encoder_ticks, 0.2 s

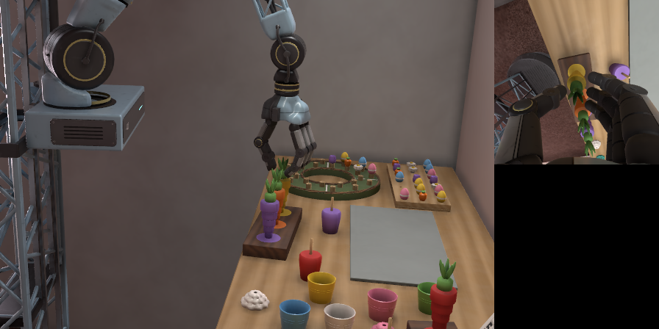R joints -25 28 -17 130 20 24 18, 535 86 159, 0 0 -100, 89 -45 0, 36, tips 0 -30 176, 30 28 178, 0 29 178, -30 28 178. Torso joints 582. Base. Camera 416 -1494 636, 2 96 -29, 100 -1 3
1767,2370,1858,3531,2276,2316,2258,36,0,-30,176,30,28,178,0,29,178,-30,28,178,582,0,0,2048

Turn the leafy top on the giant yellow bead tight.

1840,2363,1942,3530,2178,2307,2031,36,0,-31,176,30,28,178,0,29,178,-30,28,178,582,0,0,2048
